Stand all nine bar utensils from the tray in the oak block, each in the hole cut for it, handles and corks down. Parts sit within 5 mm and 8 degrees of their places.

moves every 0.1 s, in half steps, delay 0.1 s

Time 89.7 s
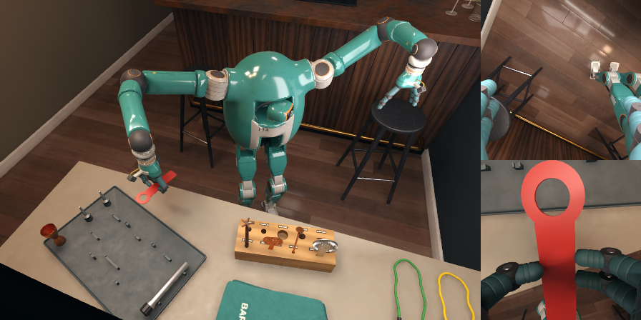C549 R427720403496600492421502561028t500475629i512520630m488520631e401655476 L658686488500600500402500479126t500575645i512426647m488426647e654644560

R625490474467520516500
R625490474464520521500
R627494473463520522500
R627494473463518527500
R626494472464514530500e624482390
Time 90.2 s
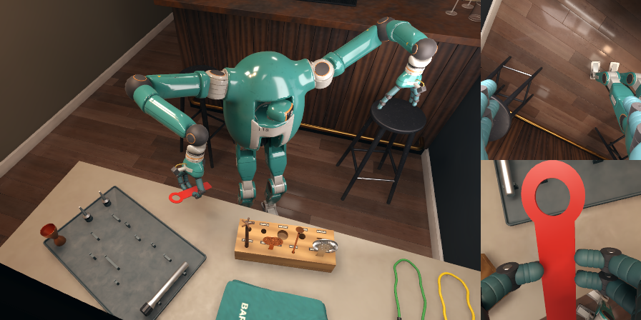C549 R460717395475590464431510572028t500475629i512520630m488520631e417651454 L658686488500600500402500479126t500575645i512426647m488426647e654644560

R627494471464508532500e646484396
R626494472466502533500e658494410
R626496472468494534500e663506429
R626494472469486533500
R625498474470480531500e658504473
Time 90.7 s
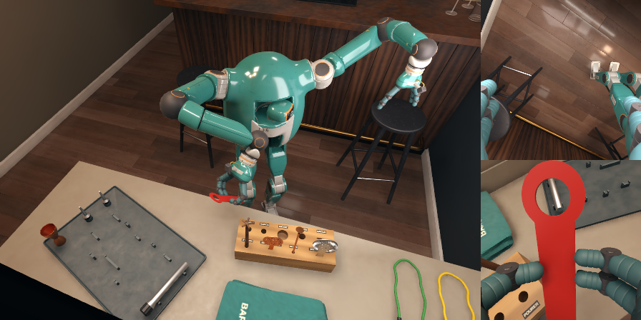C549 R493715386450562439429511570028t500475629i512520630m488520631e458650433 L658686488500600500402500479126t500575645i512426647m488426647e654644561

R625500474471474529500e651500492
R624496471472470528500i500499501m500498499e633508502
R622494470472466523500e612518511
R620500471474462520500e595524512
R619498468474460517500
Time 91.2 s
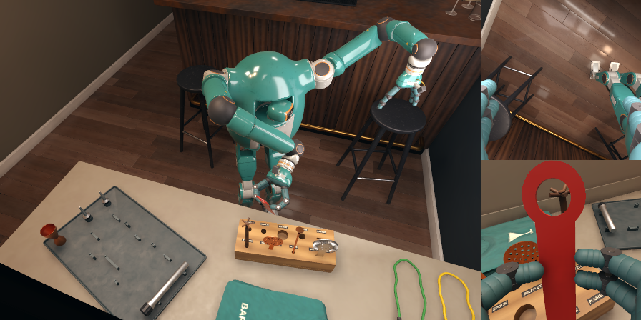C549 R524713379455533417413507550028t500475629i512521631m488520631e488652433 L658686488500600500402500479126t500575645i512426647m488426647e654644560

R619504468475460515500
R614502468477464512500
R610502468480468509500
R597506469484472507500
R584510473486478503500
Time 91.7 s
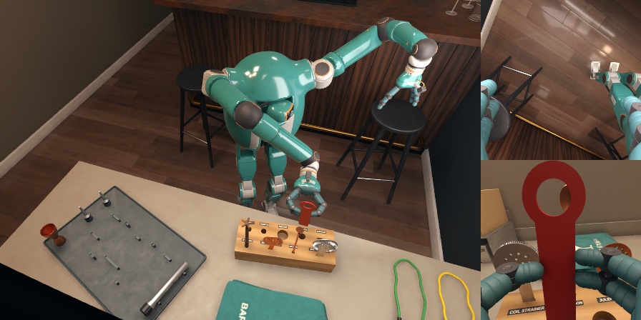C549 R559712369485506401401503515028t500475629i512520631m488520631e511663438 L658686488500600500402500479126t500575645i512426647m488426647e654644561

R564518478490486501500
R545526483495490501500
R523530488
R509526493
R499516497i500498499
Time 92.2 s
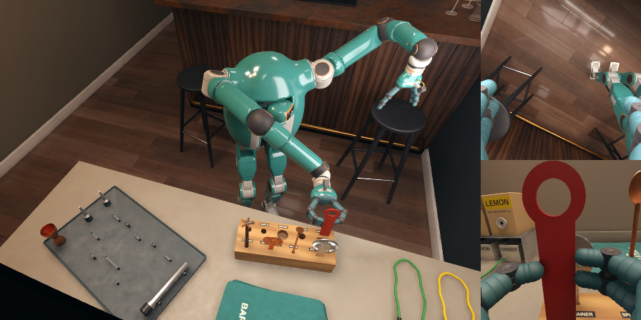C549 R572717365495500400400502505028t500475629i512520631m488520631e517673441 L658686488500600500402500479126t500575645i512426647m488426647e654644561

R498510499
hold
hold
hold
R501506503500494504500
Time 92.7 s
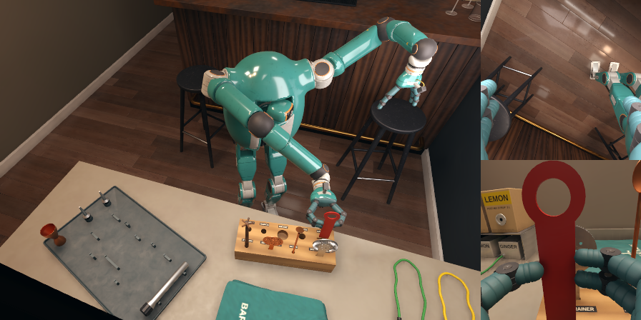C549 R572720365495500400400501505028t500475629i512520631m488520630e518675441 L658686488500600500402500479126t500575645i512426647m488426647e654644561

R500512504499488506500
R498514503
R497512501499498502500
R500510500
R500506500
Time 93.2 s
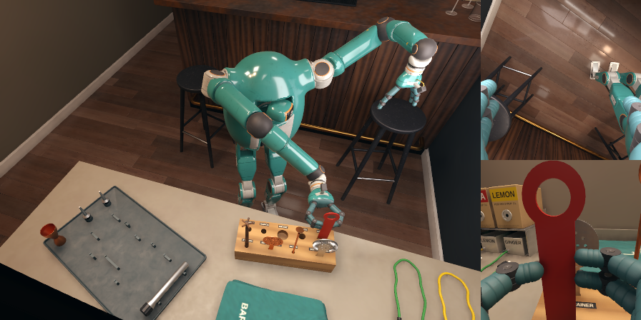C549 R572722365501499400400498499028t500475629i512520631m488520630e516675440 L658686488500600500402500479126t500575645i512426647m488426647e654644561

R500506500
R500508500
hold
hold
hold
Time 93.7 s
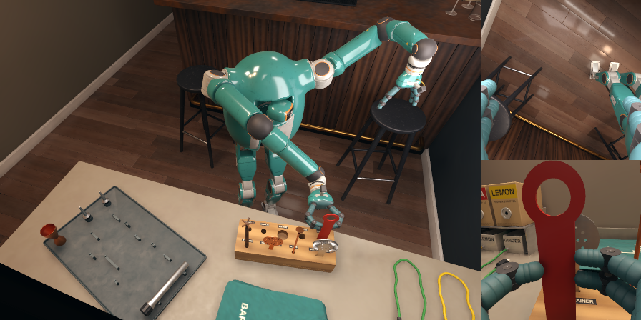C549 R572724365501499400400498499028t500475629i512520631m488520630e517677441 L658686488500600500402500479126t500575645i512426647m488426647e654644561

R499512502
R499524502
R500536500
R499538497
R500542500
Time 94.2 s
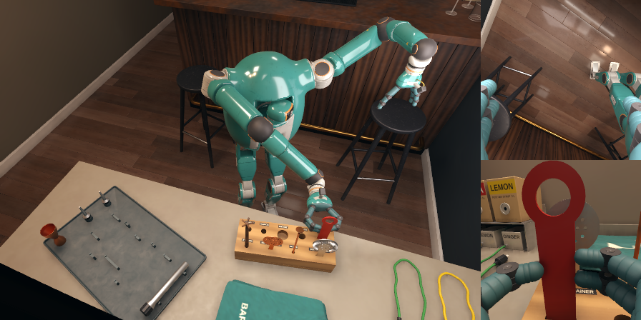C549 R572731365500499400400498500028t500475629i512520631m488520630e518682441 L658686488500600500402500479126t500575645i512426647m488426647e654644561

R500538500
R500530500
R500522500
R498510499
hold
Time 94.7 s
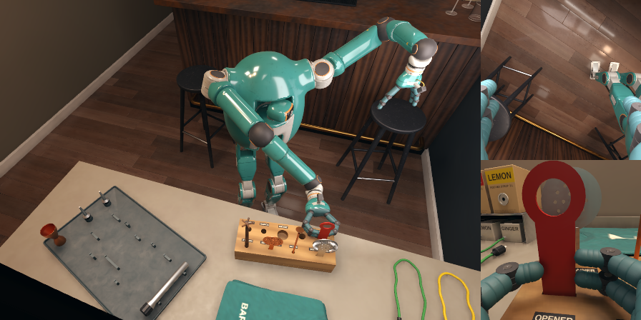C549 R572738365501499400400498499028t500475629i512520631m488520630e519689443 L658686488500600500402500479126t500575645i512426647m488426647e654644561

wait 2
Rt500501500m500499500
Rt500501500i500499500m500499500
Rt500498500i500502500m500502500
Rt500497500i500503500m500503500
Rt500495500i500505500m500505500
Rt500494500i500507500m500507500
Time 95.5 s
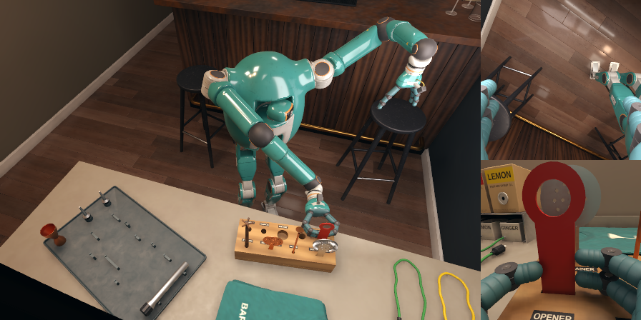C549 R572738365501499400400498499030t500474630i512521631m488521631e519689443 L658686488500600500402500479126t500575645i512426647m488426647e654644561

Rt500497500
Rt500499500
Rt500501500
hold
hold
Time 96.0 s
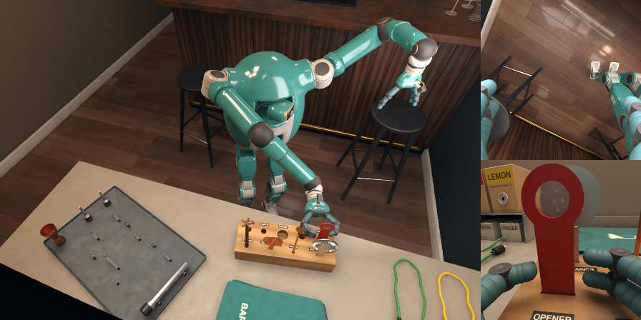C549 R572738365501499400400498499041t500469630i512528631m488528631e519689443 L658686488500600500402500479126t500575645i512426647m488426647e654644561

hold
hold
R500500504t500501500i500499500
R498500522
R494498538
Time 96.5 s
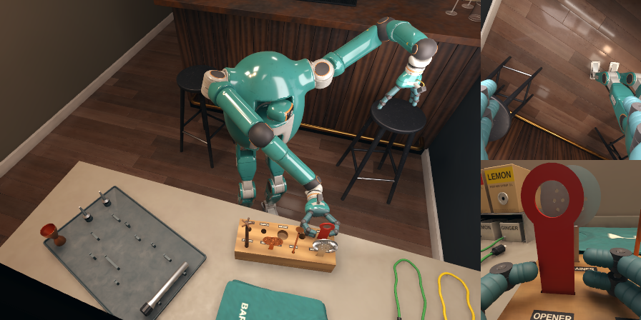C549 R572738366501499400400498499041t500470630i512528631m488528631e519689443 L658686488500600500402500479126t500575645i512426647m488426647e654644561

R475488541503502499500
R450478533505506496500
R421472520507512492500
R397472509510516492500
R380472503512520491500e429434467
